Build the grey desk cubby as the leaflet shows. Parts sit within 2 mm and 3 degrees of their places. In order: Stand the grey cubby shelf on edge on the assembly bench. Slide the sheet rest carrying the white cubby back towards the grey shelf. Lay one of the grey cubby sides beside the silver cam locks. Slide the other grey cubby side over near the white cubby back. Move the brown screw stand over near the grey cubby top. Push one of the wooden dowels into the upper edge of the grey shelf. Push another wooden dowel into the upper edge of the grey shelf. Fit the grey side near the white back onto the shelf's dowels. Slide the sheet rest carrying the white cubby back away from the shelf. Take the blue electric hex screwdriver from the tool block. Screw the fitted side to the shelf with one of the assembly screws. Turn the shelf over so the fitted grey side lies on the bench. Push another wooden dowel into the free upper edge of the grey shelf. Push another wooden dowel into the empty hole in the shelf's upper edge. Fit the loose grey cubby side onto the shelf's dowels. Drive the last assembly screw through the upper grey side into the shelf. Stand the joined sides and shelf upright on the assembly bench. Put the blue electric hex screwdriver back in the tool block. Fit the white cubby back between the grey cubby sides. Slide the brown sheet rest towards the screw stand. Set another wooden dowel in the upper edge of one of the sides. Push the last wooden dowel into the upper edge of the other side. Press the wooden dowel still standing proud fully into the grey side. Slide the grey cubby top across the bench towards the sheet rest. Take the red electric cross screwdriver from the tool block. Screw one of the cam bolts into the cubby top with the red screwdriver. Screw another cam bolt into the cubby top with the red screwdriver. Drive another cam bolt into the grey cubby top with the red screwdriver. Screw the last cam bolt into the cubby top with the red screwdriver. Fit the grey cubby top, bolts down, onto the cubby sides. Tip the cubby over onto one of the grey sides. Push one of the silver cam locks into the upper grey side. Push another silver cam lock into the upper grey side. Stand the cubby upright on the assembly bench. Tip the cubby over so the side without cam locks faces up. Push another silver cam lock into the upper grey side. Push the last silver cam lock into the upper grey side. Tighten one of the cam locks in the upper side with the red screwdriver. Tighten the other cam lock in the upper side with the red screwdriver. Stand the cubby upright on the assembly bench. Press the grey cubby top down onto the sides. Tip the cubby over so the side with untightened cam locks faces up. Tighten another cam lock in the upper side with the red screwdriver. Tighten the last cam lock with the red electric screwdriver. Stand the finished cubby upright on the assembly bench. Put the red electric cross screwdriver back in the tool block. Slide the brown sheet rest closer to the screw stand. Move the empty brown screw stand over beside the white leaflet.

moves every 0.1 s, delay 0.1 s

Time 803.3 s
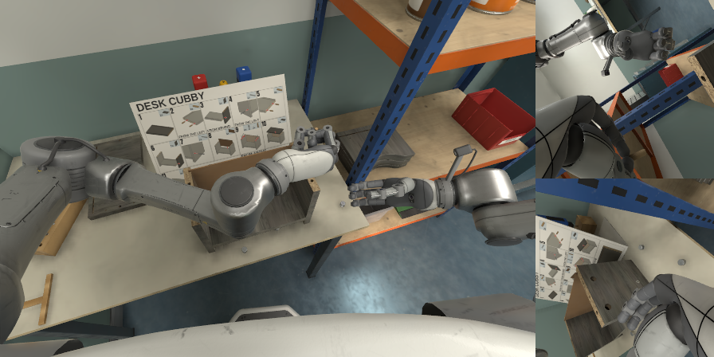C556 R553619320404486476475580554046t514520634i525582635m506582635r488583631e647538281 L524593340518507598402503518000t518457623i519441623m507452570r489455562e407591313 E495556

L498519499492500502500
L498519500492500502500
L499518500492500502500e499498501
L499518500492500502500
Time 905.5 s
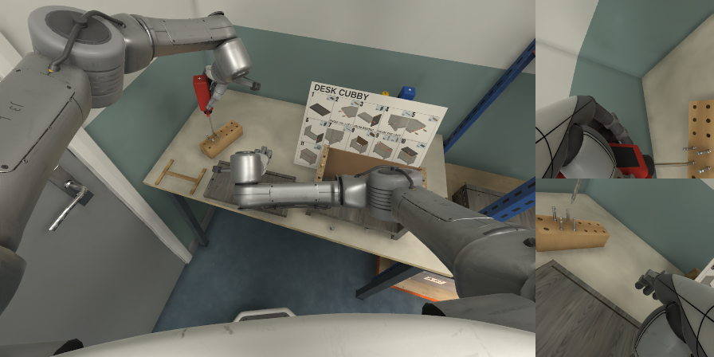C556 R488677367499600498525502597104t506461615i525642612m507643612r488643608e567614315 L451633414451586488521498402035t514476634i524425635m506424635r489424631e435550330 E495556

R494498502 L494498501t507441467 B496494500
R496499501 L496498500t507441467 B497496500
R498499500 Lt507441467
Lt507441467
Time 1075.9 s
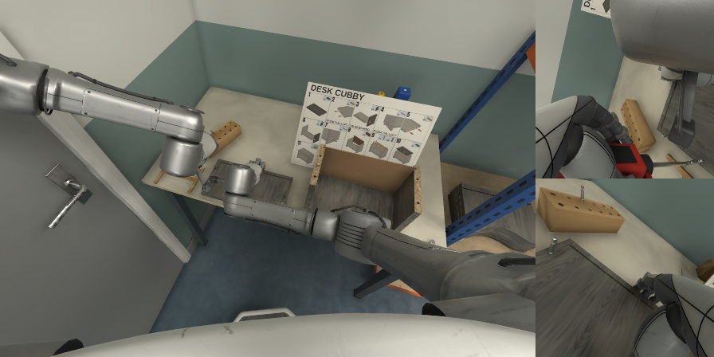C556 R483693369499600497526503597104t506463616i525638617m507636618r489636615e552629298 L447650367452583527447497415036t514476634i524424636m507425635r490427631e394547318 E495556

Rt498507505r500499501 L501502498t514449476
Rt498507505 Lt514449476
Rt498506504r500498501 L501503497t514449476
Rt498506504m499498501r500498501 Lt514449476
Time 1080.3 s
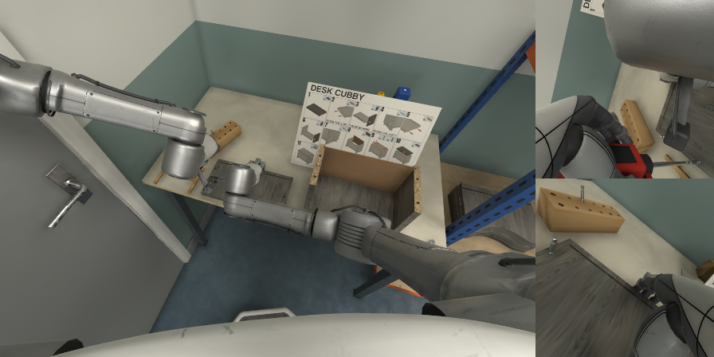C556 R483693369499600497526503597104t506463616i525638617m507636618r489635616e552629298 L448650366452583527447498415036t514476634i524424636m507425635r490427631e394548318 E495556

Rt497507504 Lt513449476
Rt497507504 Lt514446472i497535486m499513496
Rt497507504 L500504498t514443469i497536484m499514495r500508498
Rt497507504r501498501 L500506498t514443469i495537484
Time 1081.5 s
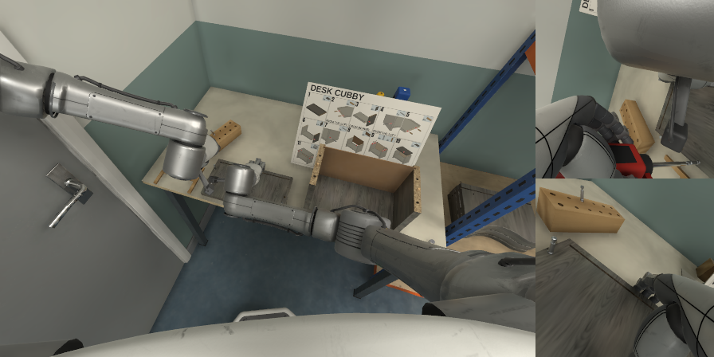C556 R483693370499600497526503597104t506463616i525637617m506636618r489635615e551629299 L448651366452583528447498415036t514476633i525424635m507425635r490427631e395549319 E495556

Rt497506504 Lt508444471
Rt497506504m500498501 L499507499t508444470i501536485
Rt497506504 L499507500t508444471
Rt497506504 Lt508444470r500508498
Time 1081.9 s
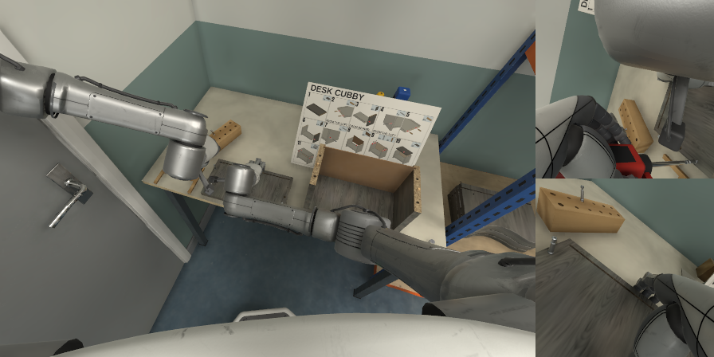C556 R483693370499600497526503597104t506463616i525637617m506636618r489635615e552629299 L448651366452583527447497415036t514476633i524424636m505425635r489427631e395549319 E495556

Rt497506504 L499508498t508443470i495535485r500508498
Rt497507504 Lt508443470i494535486
Rt497507504 L499508497t508443470
Rt497507504 Lt508443470
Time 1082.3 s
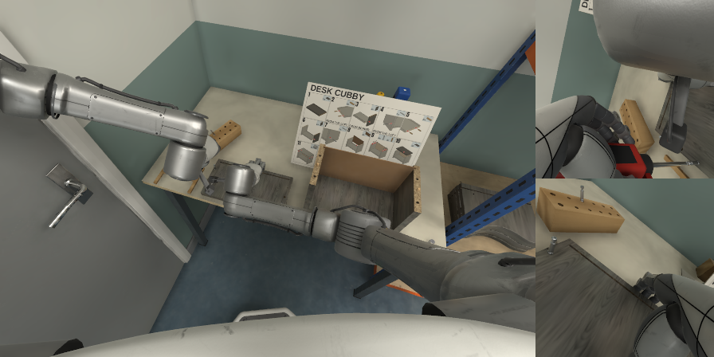C556 R483693370499600497526503597104t506463616i525637617m506636618r489635616e551629298 L448651367452583528448498415036t514476633i527424636m506425634r489427631e395549319 E495556

Rt497506504 L499508498t508443470
Rt497506504r499498501 Lt508443470
Rt497506504 L498508498t508443470
Rt497506504 Lt508443470
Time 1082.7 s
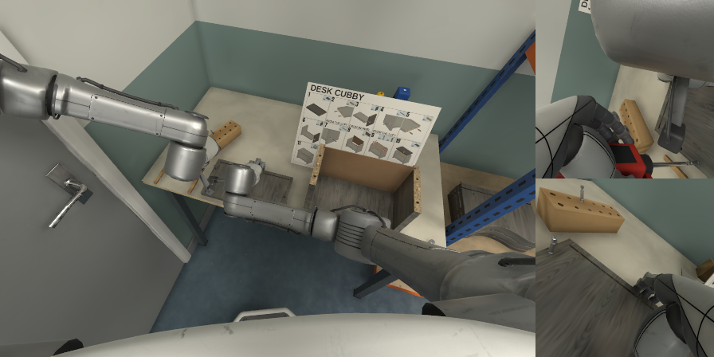C556 R483693370499600497526503597104t506463616i525637617m506636618r489635616e551629299 L448652367451583528448498415036t514476633i526424636m506425634r489427631e395550319 E495556

Rt497506504m501498501r500498501 Lt508443470
Rt497506504 Lt508443470
Rt497507504 Lt508443470
Rt497507504 L499508498t508443470
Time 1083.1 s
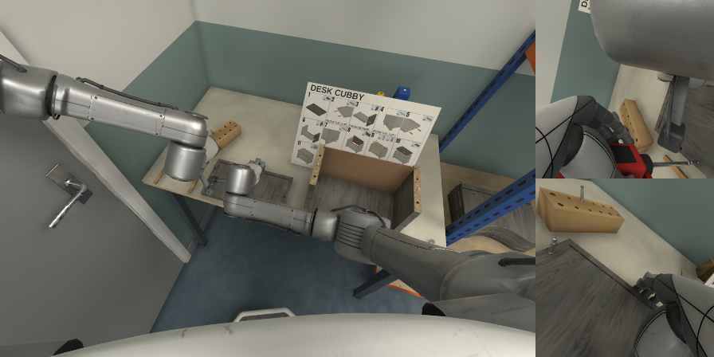C556 R483693370499600497526503597104t506463616i525637617m507636618r489635616e551629298 L448652366452583528448498415036t514476633i526424636m506425634r489427631e395550319 E495556

Rt497507504m500499501 Lt508443470
Rt497506504 Lt508443470
Rt497506504 Lt508443470
Rt497506504 L498509498t508443470
Rt497506504 Lt508443470
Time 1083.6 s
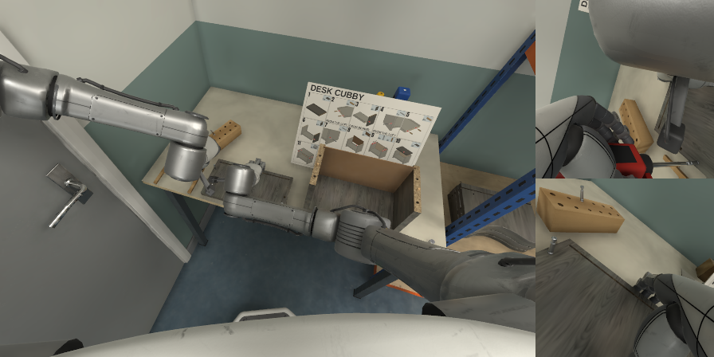C556 R483693370499600497526503597104t506463616i525637617m507637619r489635616e551629299 L448652367451583528448498415036t514476633i526424636m506425634r489427631e395550319 E495556

Rt497506504 Lt508443470
Rt497506504 L499510498t508443470
Rt497507504 Lt508443470
Rt497507504 L498510498t508443470
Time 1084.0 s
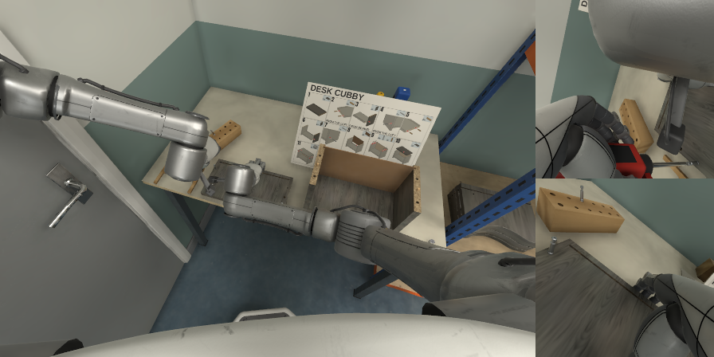C556 R483693370499600497526503597104t506463616i525637617m507637619r489635616e551629299 L448652367451583528448498415036t514476633i526424636m506425634r489427631e395550319 E495556

Rt497507504 Lt508443470
Rt497506504 Lt508443470
Rt497506504 Lt508443470
Rt497506504 Lt508443470
Rt497506504 L498509498t508443470
Rt497507504 Lt508443470
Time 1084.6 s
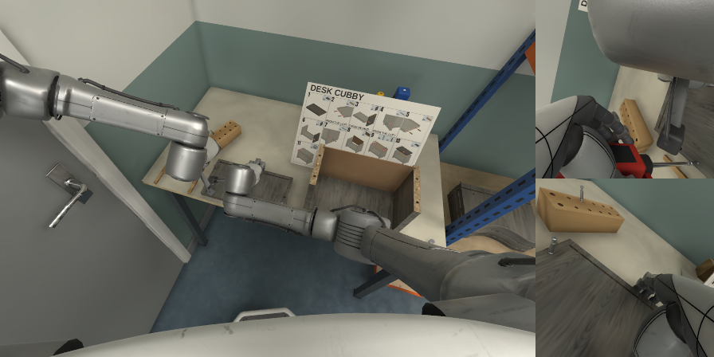C556 R483693370499600497526503597104t506463616i525637617m507637619r489635616e551629299 L448652367451583527448498414036t514476633i526424636m506425634r489427631e395550320 E495556

Rt497507504 Lt508443470
Rt497507504 Lt508443470
Rt497506504 L498508498t508444472i496535486
Rt497506504 L498504498t507446474i496534487m500515495
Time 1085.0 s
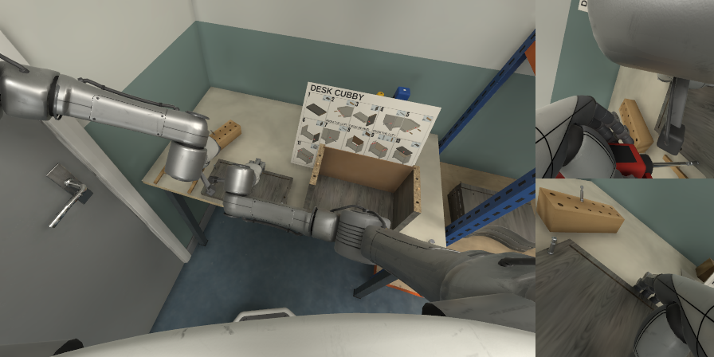C556 R483693370499600497526503597104t506463616i525637617m507637619r489635616e551629299 L448652367451583527448498414036t514476633i526424636m506425634r489427631e395550320 E495556

Rt497506504 L498499499t507447475i499533487m500514495
Rt497507504 L498496500t507448476
Rt497507505 L499495498t507448476i493531488
Rt497508505m500499500r501499501 L500490498t507449476
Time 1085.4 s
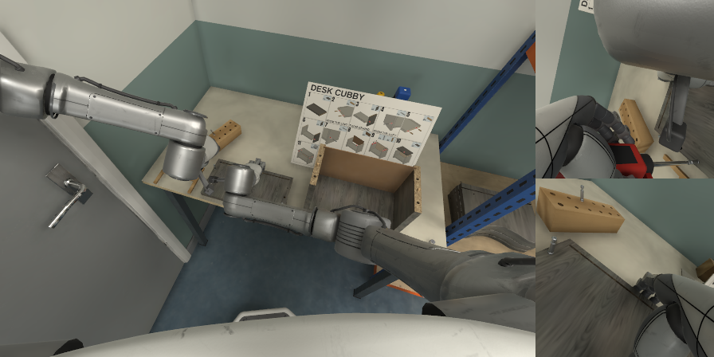C556 R483693369499600497526503597104t506462616i525637617m507636619r489635616e552629298 L448651366452583527447497415036t514476634i526424636m506425635r489427631e395549318 E495556

Rt497508505 L501488498t507449476m500513495
Rt497508505 L502491498t508449476
Rt497507505r500498501 Lt508449477
Rt497507505 Lt508450477
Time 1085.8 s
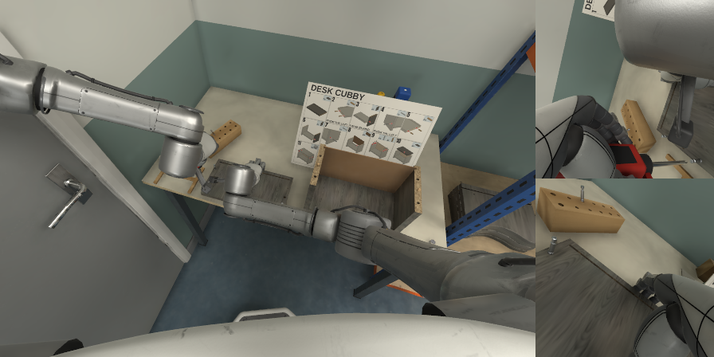C556 R484693369499600497526503597104t506463616i525637617m507636619r489635616e552629298 L447648365452584527447497415036t514476634i523424636m506425635r489427631e394546318 E495556

Rt497507505m499499500 Lt508450477i499531489
Rt497508505 L501496500t508450477
Rt497508505 L500484505500498499500t508450477
Rt497508505m500499500 L499473514500496498500t508449477i496531488
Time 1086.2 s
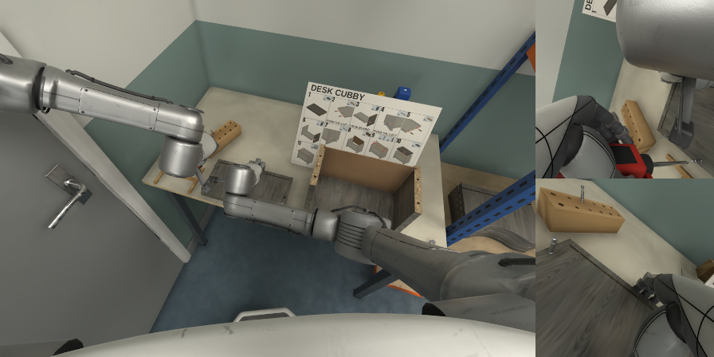C556 R484693369499600497526503597104t506462616i525637617m506636618r489635616e552629298 L448648365452584527447497415036t514477634i526424636m507425635r489427631e394546317 E495556

Rt497508505 L497473531499491496500t509449477
Rt497508505 L495481546498486495500t509449477
Rt497508505 L495486556497485494500t509450477
R500501497t497508505 L495489557497487495500
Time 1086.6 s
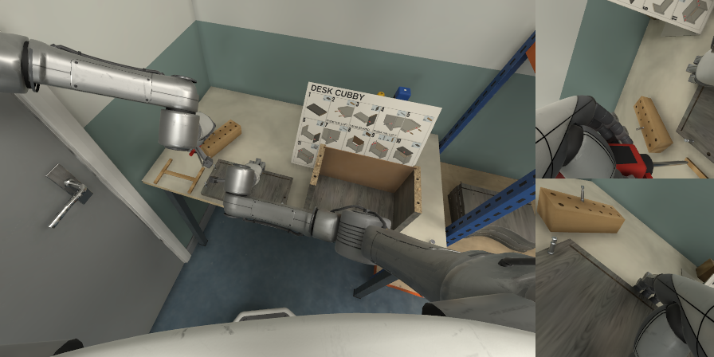C556 R484693369499600497526503597104t506463616i525637617m506636618r489635616e552629298 L446639377454586520457498410036t514477634i524424636m507425635r489427631e395540318 E495556

R496501488t497508505 L494490557497489495500
R491501479501501500500t497508505 L493491556498489495500
R487501474t497507505 L491493553500487495500
R487502474502501499500t497507504 L491495550501487495500
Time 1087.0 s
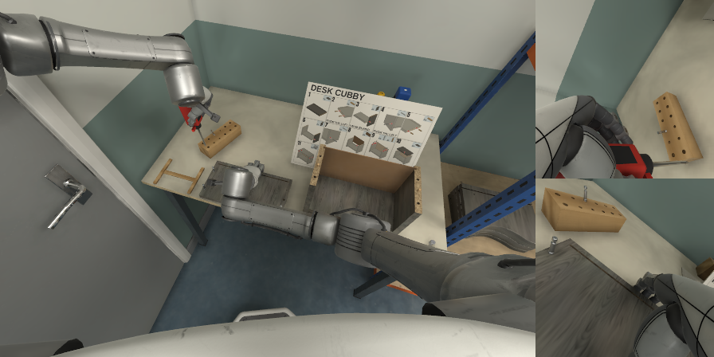C556 R482693365499600497526503596104t506463616i525638617m506637618r489636616e551630295 L443636400458590507474496404036t514477634i524424636m507425635r489427631e403542322 E495556

R489502477t497506504 L492498543501488496500
R491502481501501500500t497507504 L494501535501490497500
R492502483501501500500t497507504 L497505524502492498500
R494502486t497507504 L499509515502495499500
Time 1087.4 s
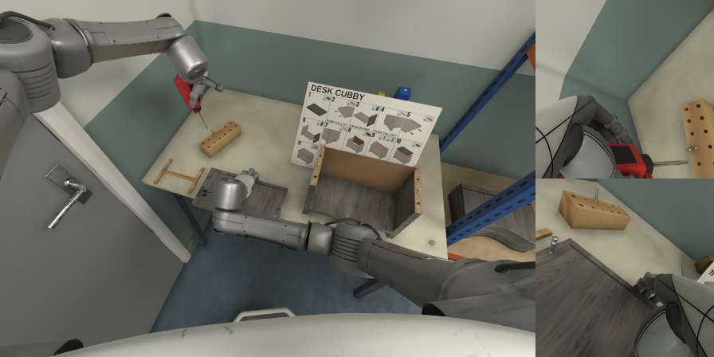C556 R477693357499600497527503596104t506463616i525638617m506637618r489636616e549633291 L440636419463593500491496400036t514477634i524424636m507425635r489427631e414550326 E495556

R497502490t497506504 L501512507
Rt497506504 L502512501501499500500
Rt497506503 L503508498t511449476
Rt497506503
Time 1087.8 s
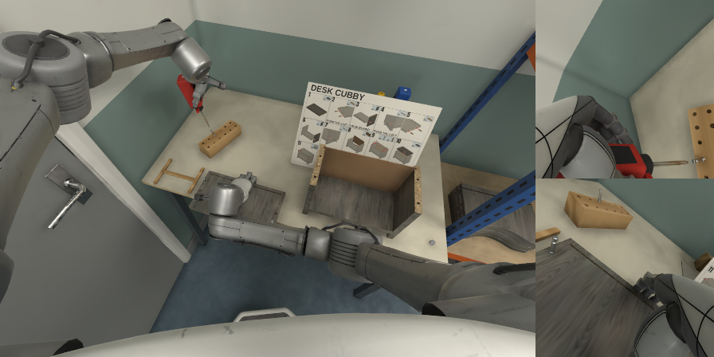C556 R476693353499600497528503596104t506463616i525638617m506637618r489636615e548634289 L439641424465594499496497400036t514477634i524424636m507425635r489427631e420556327 E495556

Rt497506503
Rt497506503m501497501
Rt496505503 Lt512449476
Rt496505503 Lt512449476
Rt496505503 Lt512449476
Rt496506503 Lt512449476
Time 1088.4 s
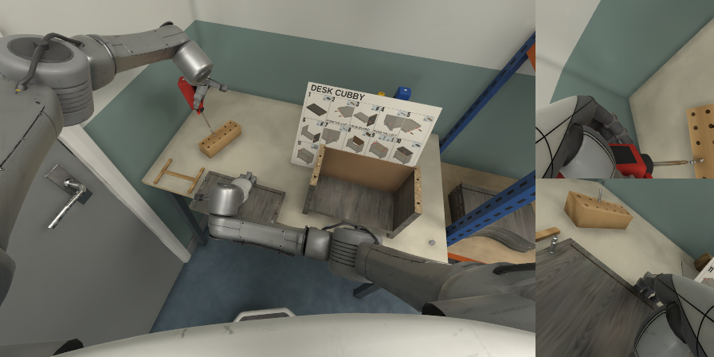C556 R476693354499600497528503596104t506463616i525638617m507637618r489636615e548634289 L440641424465594499496498400036t514476634i524424636m507425635r489427631e420557327 E495556

Rt496506503 Lt512449476
Rt496506503 Lt513449476
Rt496505503 L501497498t513449476
Rt496505503 Lt513449476
Rt496505503 L500498498t513449476
Rt496506503 L500501499t513449476
Rt496506503 L500502499500501501500t513449476
Rt496506503 L501501499t514449476
Rt496505503m500498502 L501500498t514449476
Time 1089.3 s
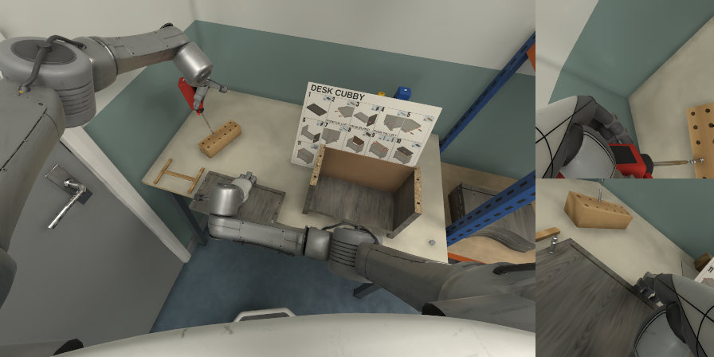C556 R476693353499600497528503596104t506463616i525638617m507637618r489636615e548634289 L439642424464593500495498400036t514476634i524424636m507425635r489427631e421557327 E495556

Rt496505503 L501500498t514449476
Rt496505503 L501500498t514449476r501508498
Rt496505503 L501500498t514449476
Rt496505503 Lt514449476
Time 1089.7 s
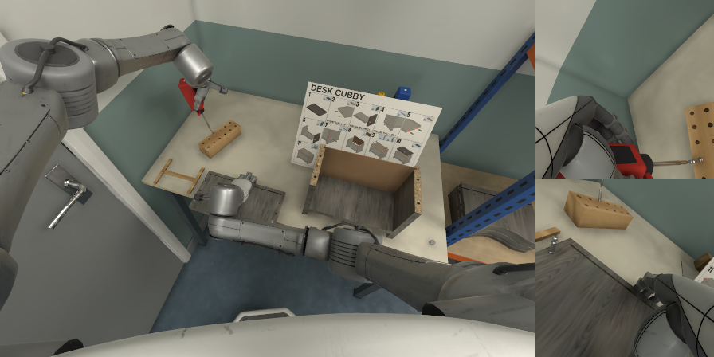C556 R476693353499600497528503596104t506463616i525638617m507637618r489636615e548634289 L440643424464593500495498400036t514476634i524424636m507425635r490427631e421558327 E495556

Rt496505503 L501499498t515449476
Rt496506503 L501499498t515449476
Rt496506503 L501500498t515449476
Rt496505503 L501499498t515449476
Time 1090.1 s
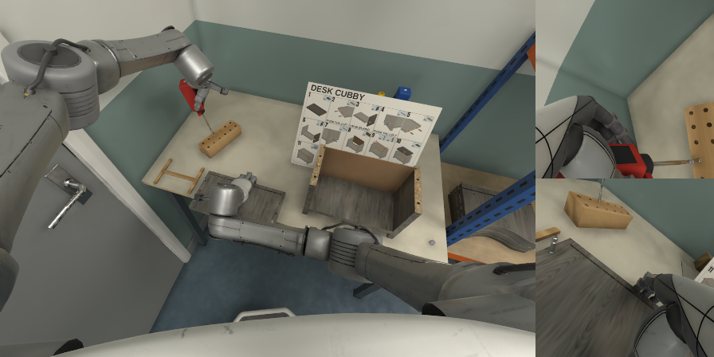C556 R476693353499600497528503596104t506463616i525638617m507637618r489636615e548634289 L440644424464593500495498400036t514476634i524424636m507425635r490427632e422559327 E495556

Rt496505503 Lt515449476
Rt496505503 L503498498500500501500t515449476
Rt496505503 L505498498500500502500t516449476
Rt496505503 L509498498500500504500t516449476
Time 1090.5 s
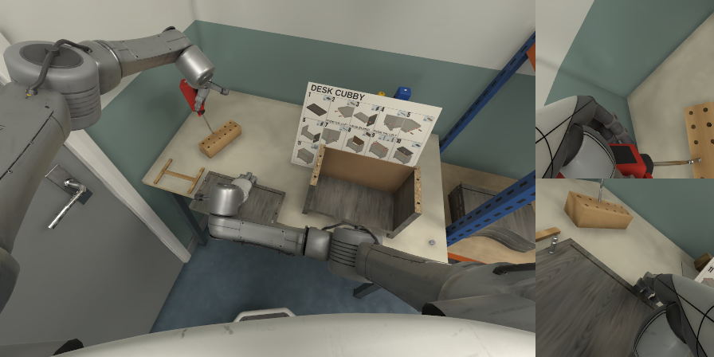C556 R476693354499600497528503596104t506463616i525638617m507637618r489636615e548634289 L440644424463593499495498400036t514476634i524424636m507425635r490427632e422559328 E495556

Rt496505503 L512498498500500506500t516449476
Rt496505503 L515498498500500508500t516449476m500513496
Rt496505503 L516499498500500508500t516449475
Rt496505503 L515499498500500508500t516449475
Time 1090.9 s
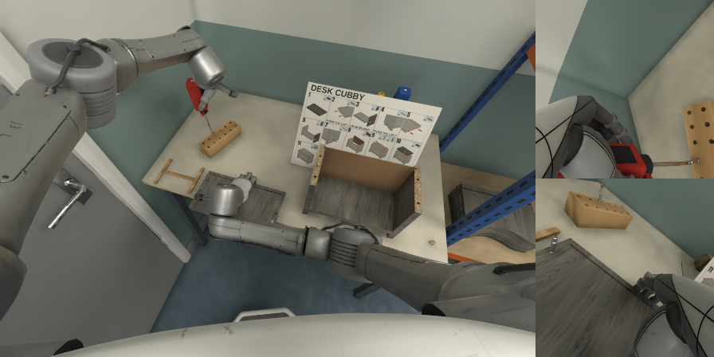C556 R476693354499600497528503596104t506463616i525638617m507637618r489636615e548634289 L444644424455589499496497400036t514476634i524424636m507425635r490427631e429559329 E495556

Rt496505503 L513499498500500506500t516449475
Rt496505503 L510499498500500505500t516449475
Rt496505503 L506499498500500503500t516449475
Rt496505503 L503500498t516449475
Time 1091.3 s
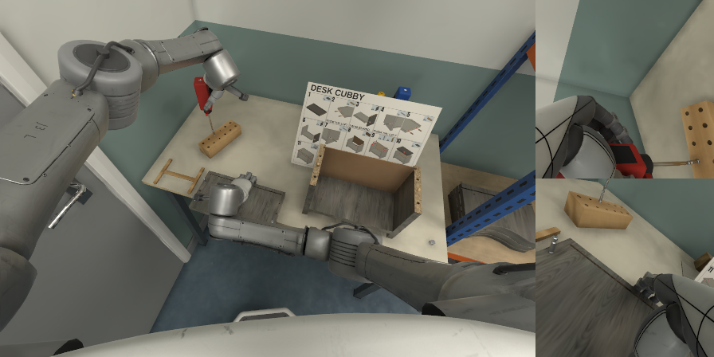C556 R476693354499600497528503596104t506463616i525638617m507637618r489636615e548634289 L448644424447585499496496400036t514476634i524424636m507425635r490427632e437560330 E495556

Rt496506503 L502501498t516449475
Rt496506503 Lt516449475
Rt496505503 L501502498t516449475
R500502498t496505503 Lt516449475
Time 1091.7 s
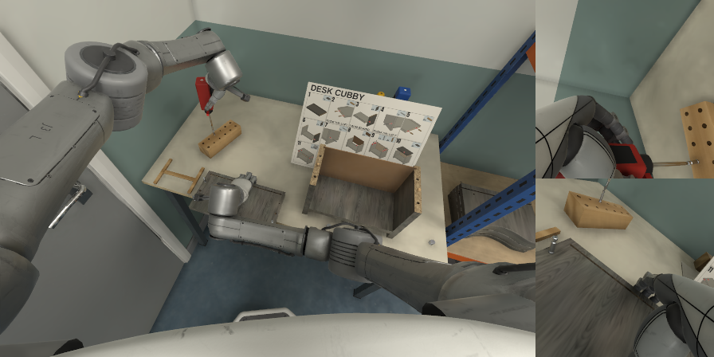C556 R476693354499600497528503596104t506463616i525638617m507637618r489636615e548634290 L449644425447584499496496400036t514476634i524424636m507425635r490427631e439561330 E495556

Rt496505503 Lt516449475
Rt496505503 Lt516449475
Rt496505503m500498500 Lt516449475
Rt496505503 Lt516449476
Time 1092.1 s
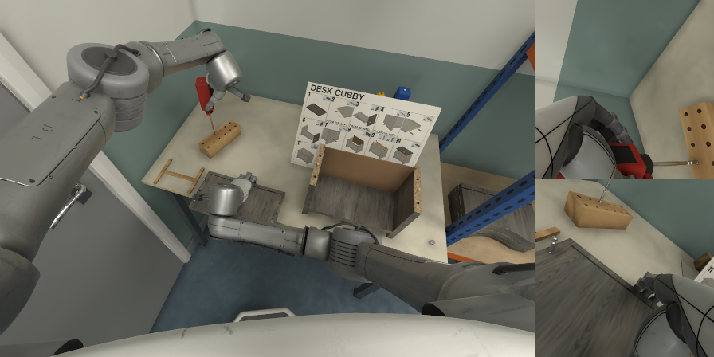C556 R475693354499600497528503596104t506463616i525638617m507637619r489636616e547634290 L449644425447585499496496400036t514476634i524424636m507425635r490427632e439561330 E495556

Rt496505503 L499499497t516449476
Rt496505503 L499498498t516449475
Rt496506503 L499496498t516449475
Rt496506503 L500495498t516449475r500509497
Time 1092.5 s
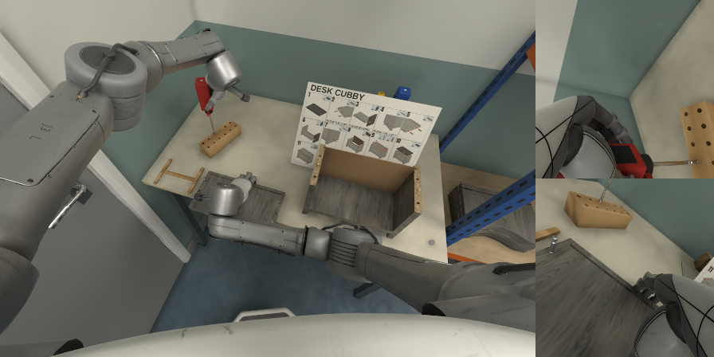C556 R475693354499600497528503596104t506463616i525638617m507637618r489636616e547634289 L448644425447585499496496400036t514476634i524424636m507425635r490427632e439561330 E495556

Rt496506503 L500494498t516449475
Rt496505503 L501493498t516449475i497532488
Rt496505503m500498501 L501493498t516449475r500508497
Rt496505503 L500492498t516449475m499513495
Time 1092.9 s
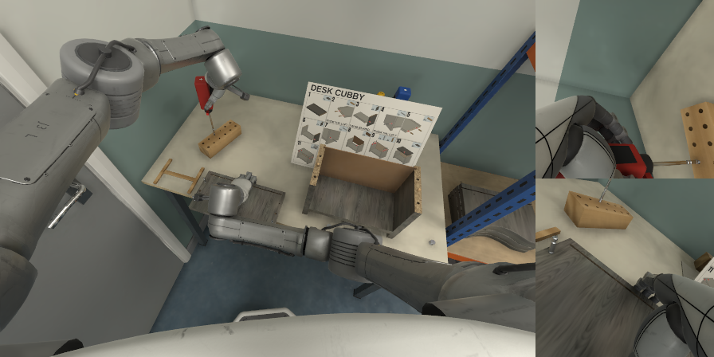C556 R476693353499600497528503596104t506463616i525638617m507637618r489636616e548634289 L449643424447585499496496400036t514476634i522424635m507425635r490427631e438560330 E495556

Rt496505503 L500491498t515449475i501531489r500507498
Rt496506503 L500488497t515449476
Rt496506503 L500487497t515449476
Rt496506503 L500486498t516449475i498532488
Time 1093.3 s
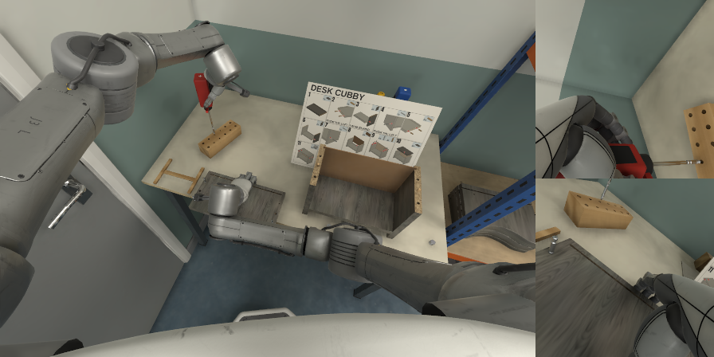C556 R476693353499600497528503596104t506463616i525638617m507637618r489636616e548634289 L448639424447585499496496400036t514476634i524424636m506425635r490427631e437557330 E495556

Rt496505503i499498501 L501486498t516449476
Rt496505503 L501486498t516449475
Rt496505503 L500488498t516449476i499531489
Rt496505503i500498501 L500491498t515449476
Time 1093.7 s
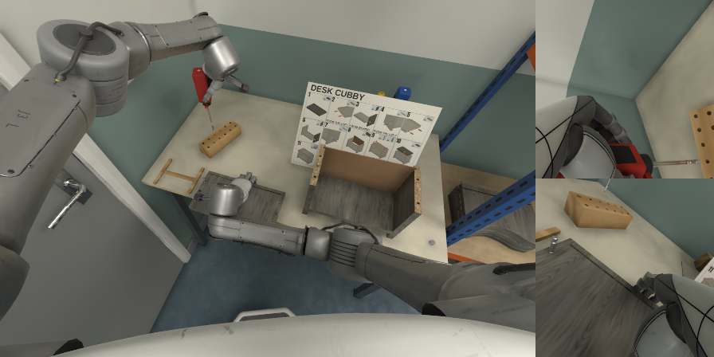C556 R476693353499600497528503596104t506463616i525637617m507637618r489636616e548634289 L449635424447585499496496400036t514476634i522424635m506425635r490427631e435554330 E495556

Rt496506503 Lt515449476
Rt496506503 Lt515449476
Rt496505503 Lt515449476
Rt496505503 Lt515449476
Rt496505503 L505492494t515449476
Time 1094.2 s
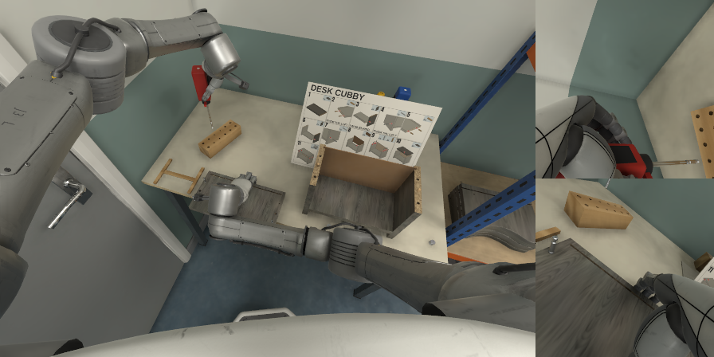C556 R476693353499600497528503596104t506463616i525637616m506637618r489636616e548634289 L448634424447585499496496400036t514476634i522424636m506425635r490427631e435553330 E495556

Rt496505503 L511483487t515449476
Rt496506503 L520476478t515449476
Rt496506503 L528475470t515449476
Rt496506503 L534478464499499499500t515449476
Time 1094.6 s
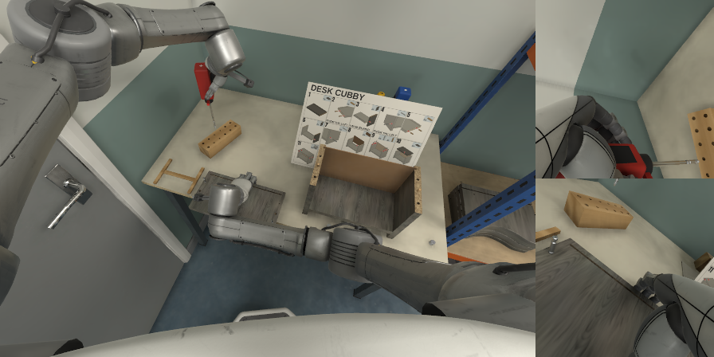C556 R476693353499600497528503596104t506463616i525637617m506637618r489635616e548634289 L454628419447585500496497400036t514476634i522423636m506425635r490427631e432547330 E495556

Rt496505503 L536481462t515449476
Rt496505503 L536486461t515449476
Rt496505503 L537492461499499500500t515449476
Rt496505503 L537499460499498499500t515449476
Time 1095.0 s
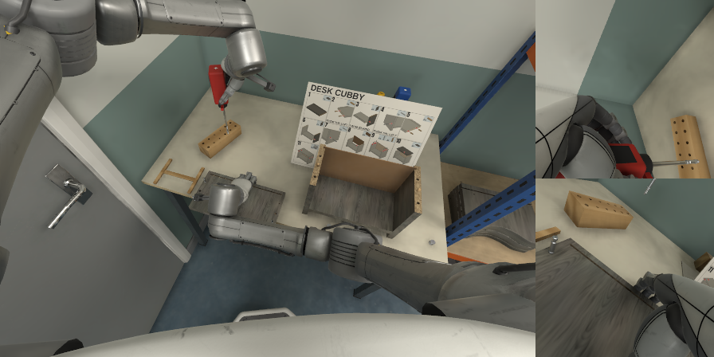C556 R476693354499600497528503596104t506463616i525637616m506637618r489635616e548634289 L468621404448585499496497400036t514476634i522423636m506425635r490427631e433536330 E495556

Rt496505503 L537506460t515449476
Rt496506503 L535510460499498499500t515449476e519509502
Rt496506503 L535514460t515449476e521513502
Rt496505503 L534516460t515449476e523512501
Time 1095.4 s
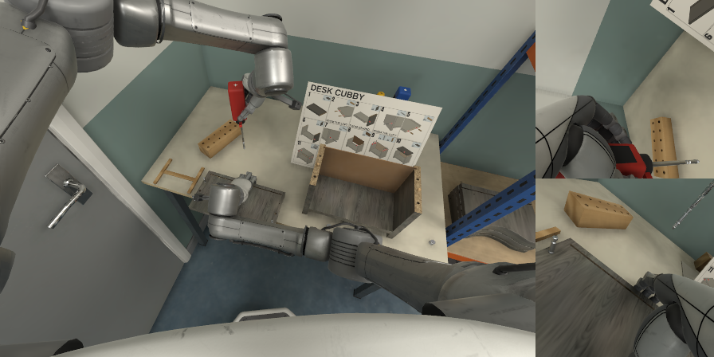C556 R475693354499600497528503596104t506463616i525637616m506637618r489635616e547633289 L483624388449586497499496400036t514476634i522423636m506425635r490427631e439535330 E495556

Rt496505503 L534516461t515449476e526511500
Rt495505503 L533517460499500500500t515449476e526512499
Rt496505503 L531518461t515449476
Rt496506503 L530519461500501501500t515449476
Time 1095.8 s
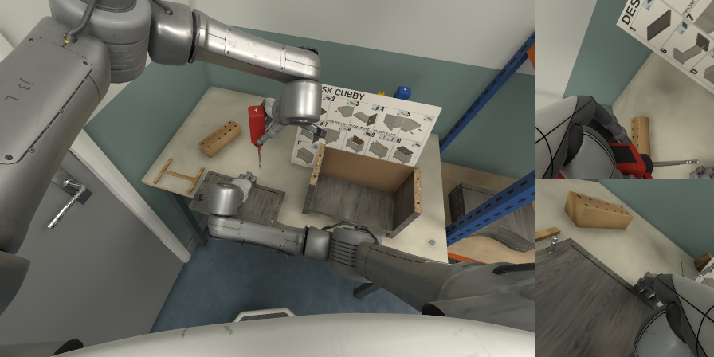C556 R475693354499600497528503596104t506462616i525637616m507637618r489635616e547634289 L497632373450586497499496400036t514476634i522423636m506425635r490427631e449539330 E495556

Rt496506503 L529519461t515449476
Rt495506503 L526517464500501501500t515449476
Rt495505503 L522515469500501501500t515449476
Rt495505503 L517512476500501501500t515449476
